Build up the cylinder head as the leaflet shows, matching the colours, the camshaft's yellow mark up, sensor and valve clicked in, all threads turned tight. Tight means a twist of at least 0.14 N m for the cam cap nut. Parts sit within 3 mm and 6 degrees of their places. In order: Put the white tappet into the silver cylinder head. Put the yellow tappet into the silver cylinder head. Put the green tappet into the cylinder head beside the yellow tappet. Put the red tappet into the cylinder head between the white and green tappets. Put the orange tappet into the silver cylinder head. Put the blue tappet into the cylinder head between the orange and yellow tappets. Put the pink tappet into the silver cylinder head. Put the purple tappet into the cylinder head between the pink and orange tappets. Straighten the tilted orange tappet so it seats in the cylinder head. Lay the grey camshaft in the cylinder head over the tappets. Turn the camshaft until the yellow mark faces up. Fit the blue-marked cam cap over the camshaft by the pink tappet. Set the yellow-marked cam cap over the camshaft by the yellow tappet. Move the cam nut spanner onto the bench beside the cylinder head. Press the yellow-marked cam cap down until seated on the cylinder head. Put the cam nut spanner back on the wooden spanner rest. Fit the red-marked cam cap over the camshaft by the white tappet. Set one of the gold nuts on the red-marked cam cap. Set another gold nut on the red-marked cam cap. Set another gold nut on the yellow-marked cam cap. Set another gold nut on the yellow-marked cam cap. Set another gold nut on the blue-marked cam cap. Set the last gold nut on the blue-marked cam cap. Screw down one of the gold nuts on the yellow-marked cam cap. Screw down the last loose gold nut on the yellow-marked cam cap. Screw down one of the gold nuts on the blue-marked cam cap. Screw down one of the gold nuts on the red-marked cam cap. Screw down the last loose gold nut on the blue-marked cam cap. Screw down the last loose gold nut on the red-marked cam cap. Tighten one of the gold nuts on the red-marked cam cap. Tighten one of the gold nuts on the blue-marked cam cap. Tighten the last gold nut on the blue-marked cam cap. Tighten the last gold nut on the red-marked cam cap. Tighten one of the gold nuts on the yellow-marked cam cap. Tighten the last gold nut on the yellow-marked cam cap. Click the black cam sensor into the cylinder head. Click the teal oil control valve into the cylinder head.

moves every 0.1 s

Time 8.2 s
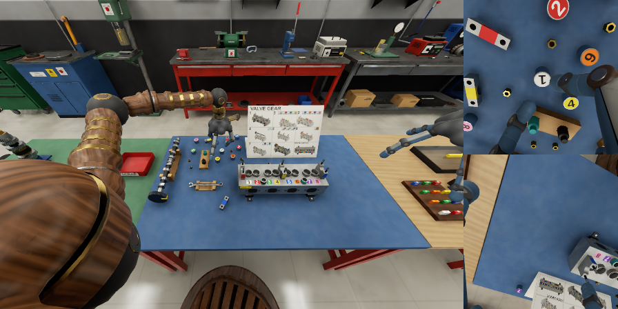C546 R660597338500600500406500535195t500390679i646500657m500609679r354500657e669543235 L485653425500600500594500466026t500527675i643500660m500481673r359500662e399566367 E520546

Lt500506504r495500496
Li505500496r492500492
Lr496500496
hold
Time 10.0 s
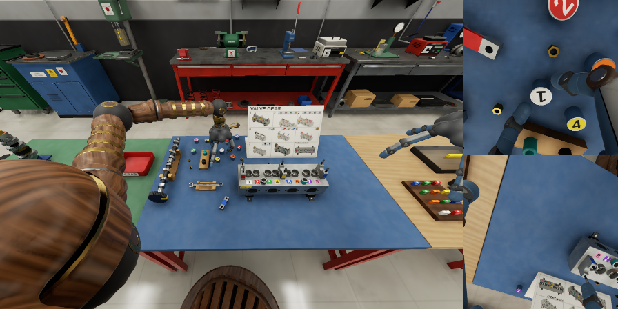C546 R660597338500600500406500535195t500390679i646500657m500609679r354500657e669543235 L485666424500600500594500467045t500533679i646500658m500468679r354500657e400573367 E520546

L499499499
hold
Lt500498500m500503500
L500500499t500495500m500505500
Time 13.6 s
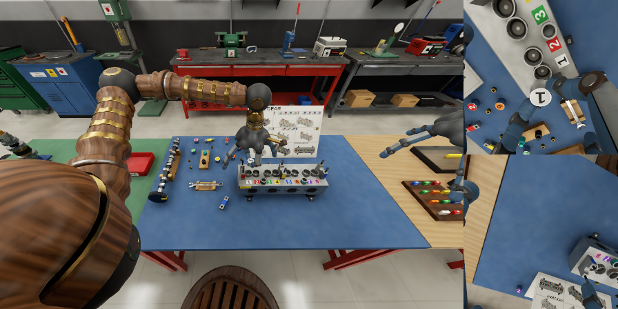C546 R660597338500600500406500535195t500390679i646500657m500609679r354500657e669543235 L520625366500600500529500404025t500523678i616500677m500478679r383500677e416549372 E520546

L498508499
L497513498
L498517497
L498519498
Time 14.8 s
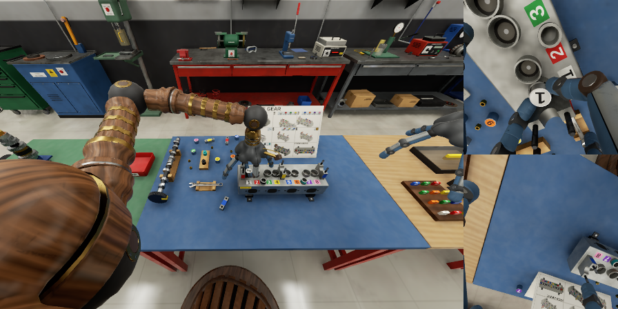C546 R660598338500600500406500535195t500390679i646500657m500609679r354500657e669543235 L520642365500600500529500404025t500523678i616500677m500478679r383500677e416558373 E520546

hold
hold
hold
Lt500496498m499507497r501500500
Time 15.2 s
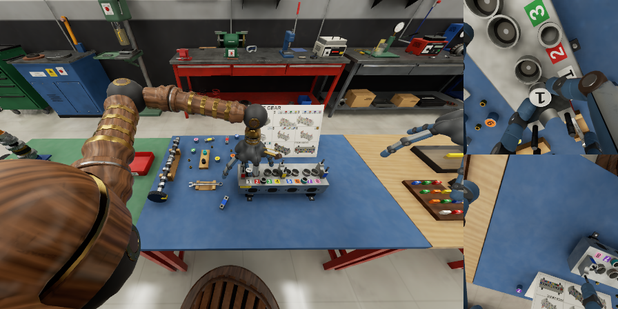C546 R660596338500600500406500535195t500390679i646500657m500609679r354500657e669543235 L520641365500600500529500404025t500523678i616500677m500478679r383500677e416557373 E520546

L499499499t500499499m500502499
L499498499t500501500m500499500r499500500
L499496499t500501500m500499500r499500500
L499490499t500502500m500498500
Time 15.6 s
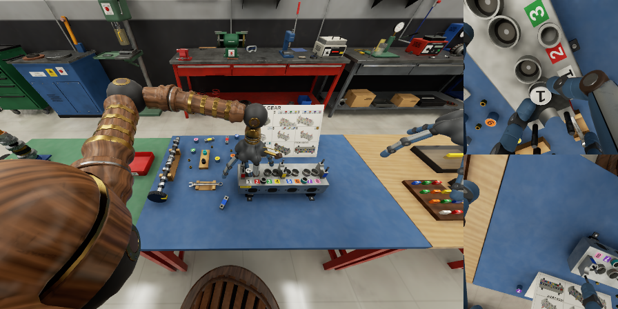C546 R660596338500600500406500535195t500390679i646500657m500609679r354500657e668543235 L520640365500600500529500404028t500524678i616500677m500476679r383500677e416557373 E520546

L498484499t500502500m500498500
L497476501t500506500i505500497m500493500r495500497
L493470505i517500491r483500491
L484469514i517500490r481500489e487484494
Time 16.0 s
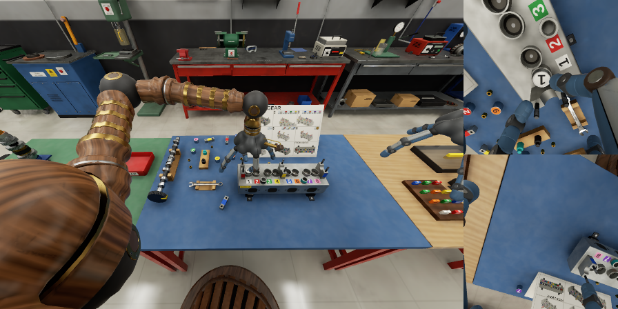C546 R660597338500600500406500535195t500390679i646500657m500609679r354500657e668543235 L518629367500600500529500404040t500530678i626500672m500471679r372500671e414552372 E520546

L474473524i516500490r484500489e476485490
L464485534500499500500i515500489r489500491
L459498539i512500491r488500490
L458510541i508500493e471509488
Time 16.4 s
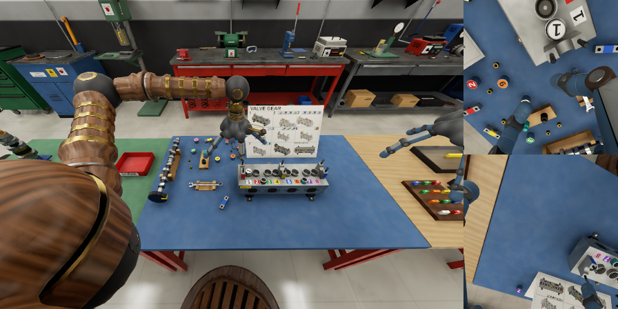C546 R660597338500600500406500535195t500390679i646500657m500609679r354500657e669543235 L503625382501600499530499405041t500531678i643500660m500469679r359500662e401550366 E520546

L459519539r492500493
L461526537501499501500
L464530535
L468533531e487518494
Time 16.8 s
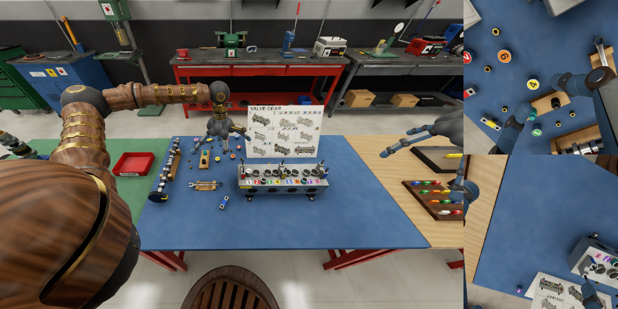C546 R660597338500600500406500535195t500390679i646500657m500609679r354500657e669543235 L487637399500600499531499405041t500531678i645500658m500469679r355500659e390557362 E520546

L473534525e491518496
L480532518501499500500e495519498
R499499499 L488528511e499517500
L494522505e501513501
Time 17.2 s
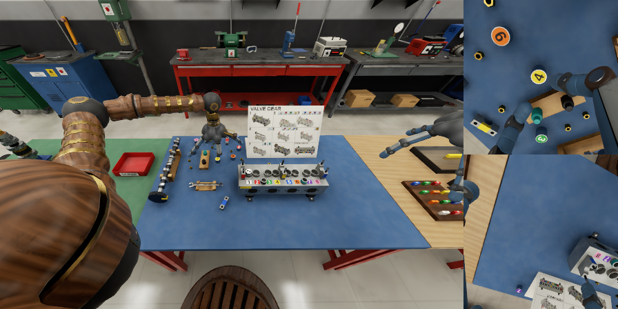C546 R660597338500600500406500535195t500390679i646500657m500609679r354500657e669543235 L480650406500600499531499405041t500531678i645500658m500469679r355500659e387565360 E520546

L498515501
L499507499
hold
hold
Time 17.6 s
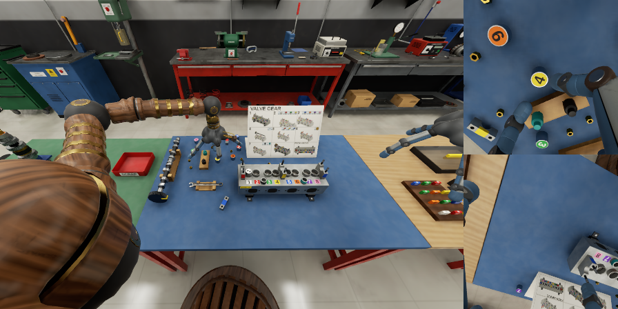C546 R660597338500600500406500535195t500390679i646500657m500609679r354500657e669543235 L479653406500600500531500405041t500531678i645500658m500469679r355500659e386567360 E520546

L500505500t500502501m500498500
L500512500
L500520500t500502500
L500524500
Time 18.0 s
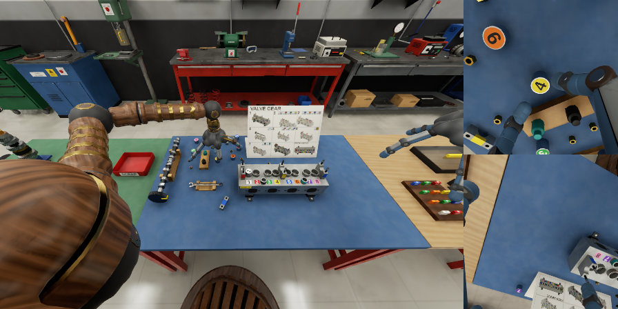C546 R660597338500600500406500535195t500390679i646500657m500609679r354500657e669543235 L479660407500600500531500405045t500533679i646500658m500468679r355500659e387571360 E520546

L500521500e504510502
L500514499
L499506499
hold
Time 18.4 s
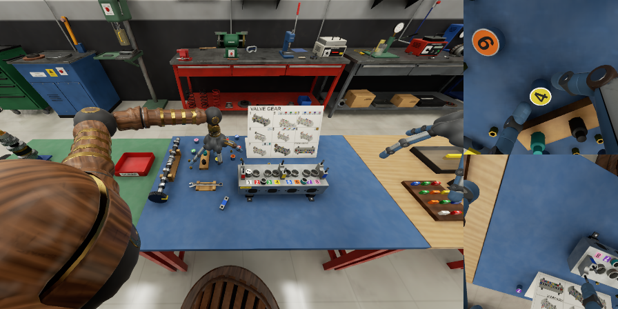C546 R660598338500600500406500535195t500390679i646500657m500609679r354500657e669543235 L479666407500600500531500405046t500533679i646500658m500467679r355500659e388574360 E520546

L499499500
hold
Lt500498500m500504499
L500500499t500495500m500506499
hold
L499500499t500495500m500505500
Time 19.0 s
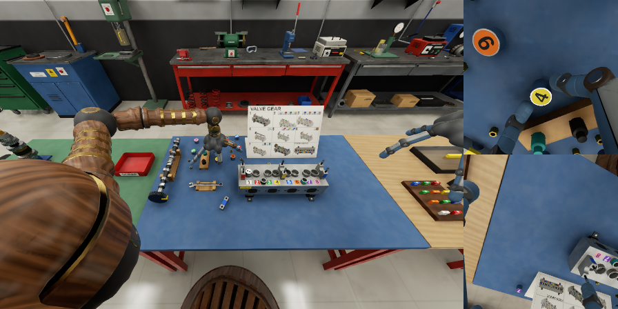C546 R660598338500600500406500535195t500390679i646500657m500609679r354500657e669543235 L480666407500600500531500405037t500529679i646500658m500472678r355500659e388574360 E520546

Lt500495500m500504500
Lm500504500
Lt500495500m500505500
Lt500501500
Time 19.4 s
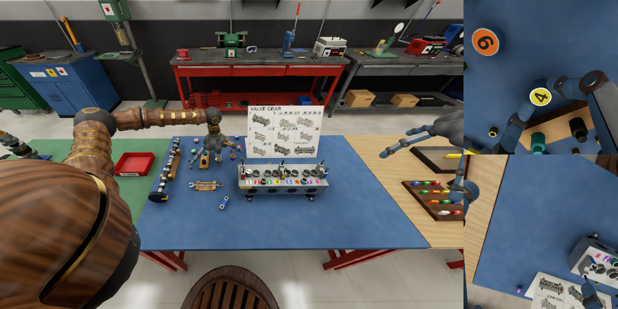C546 R660598338500600500406500535195t500390679i646500657m500609679r354500657e669543235 L479666407500600500531500405028t500524679i646500658m500476679r355500659e388574360 E520546

Lt500499500m500501500
Lt500496498i498500502m500505497r500500499
L500499499t500492496i494500505m500508495r504500504
L500493499i492500506r508500507
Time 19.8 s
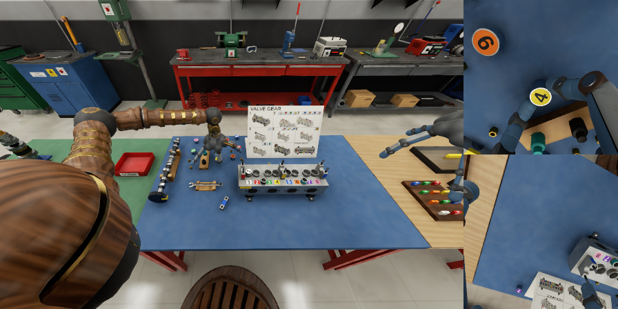C546 R660598338500600500406500535195t500390679i646500657m500609679r354500657e669543235 L480666406500600500531500405025t500523678i642500661m500478678r359500662e388574360 E520546

L500484499i492500506r509500507
L504474497t500494498i492500506r508500506
Re500502504 L512468493i492500505m500509496r507500505e508483506
Re500503504 L524463487i492500505r506500504e516479510
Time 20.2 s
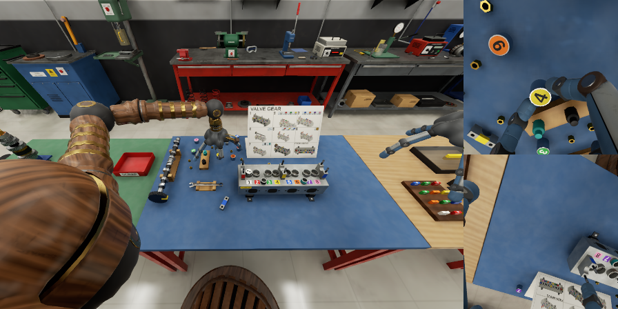C546 R660597338500600500406500535195t500390679i646500657m500609679r354500657e669543235 L483654405500600500531500405025t500523679i632500668m500478678r368500669e389569361 E520546

Re500503504 L534460482i492500505r505500503e523479513
L542460479500501500500i493500504r504500502e531480516
L546463477i493500504r504500502e536483517
L548466475i493500504r505500503e540484517
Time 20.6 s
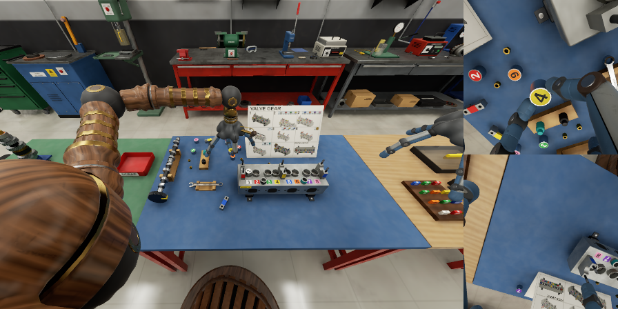C546 R660597338500600500406500535195t500390679i646500657m500609679r354500657e669543235 L502637396500600500531500405025t500523679i623500673m500478678r374500672e399559367 E520546

L549468474i494500503r506500503e542486516
L550470474t500494497i494500503m500508496e546486515
L551474472499501500500i495500503e546487513
L552478470r503500501e550490512
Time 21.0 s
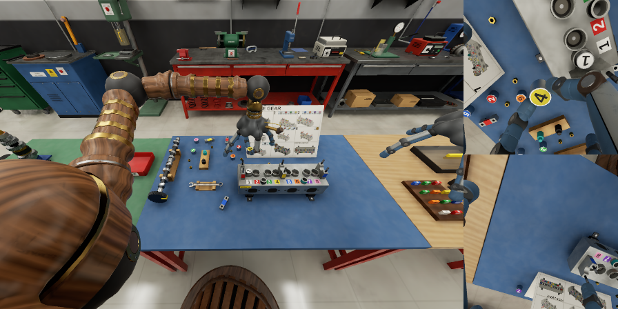C546 R660597338500600500406500535195t500390679i646500657m500609679r354500657e669543235 L525625384499600500530500405025t500523679i617500676m500478678r380500675e418552373 E520546

L552484469r504500501e551493510
L550490468e550495507
L545498468e547500505
L536506472500501499500e538507504
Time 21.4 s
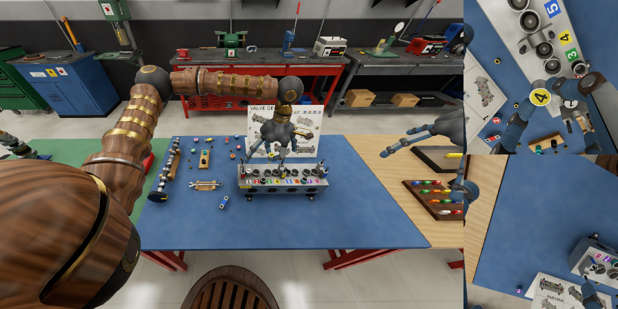C546 R660597338500600500406500535195t500390679i646500657m500609679r354500657e668544235 L546622370499600500530500405025t500523679i616500677m500478678r384500676e439549376 E520546

L526512478e528510503
L514515487e516511502
L505514495e507508501
L500508498e501507501
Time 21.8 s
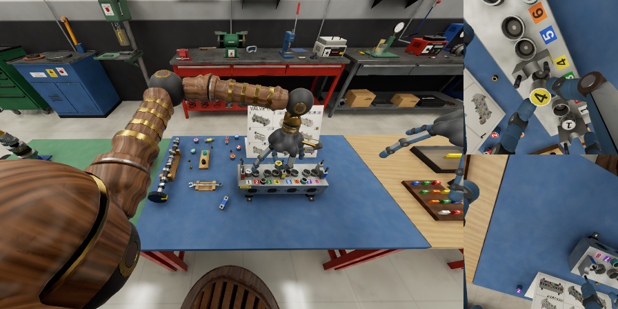C546 R660597338500600500406500535195t500390679i646500657m500609679r354500657e668543235 L552629365499600500529500404025t500523679i616500677m500478678r384500676e448552377 E520546

Le500505501
L498499500
hold
hold
hold
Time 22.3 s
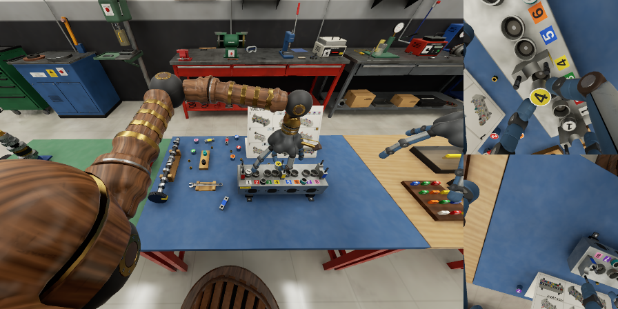C546 R660598338500600500406500535195t500390679i646500657m500609679r354500657e668544235 L552630365500600500529500404025t500523679i616500677m500478678r384500676e448554377 E520546

hold
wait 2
L498503499
L498507499
L498512499
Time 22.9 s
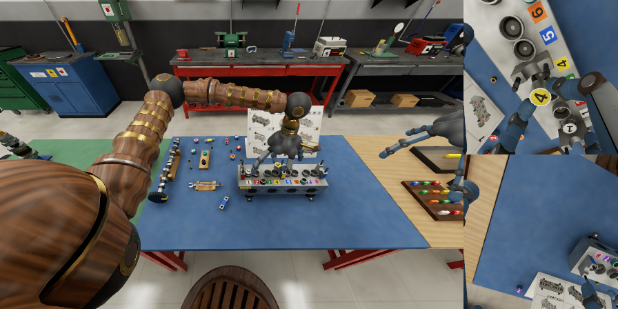C546 R660598338500600500406500535195t500390679i646500657m500609679r354500657e668544235 L551632365500600500529500404025t500523679i616500677m500478678r384500676e448555377 E520546

L498515499
L498515499
L498512499e502505500
L498509499
